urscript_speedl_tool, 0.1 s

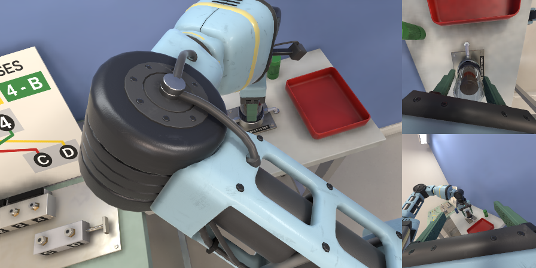R 455 226 352, -96 8 27, 28 13 95, 110. L 39 502 367, -1 100 0, -7 0 -100, 62. Base. Camera 569, -13 85 50, 99 15 0

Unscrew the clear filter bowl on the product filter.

speedl(in_tool([0.000, 0.000, 0.000, 0.00, 0.00, 0.00]), a=5) # right
rq_move(0) # right
speedl(in_tool([-0.003, -0.001, -0.005, 0.01, -0.02, 1.31]), a=5) # left
rq_move(111) # left
set_base([0.000, 0.000, 0.00])
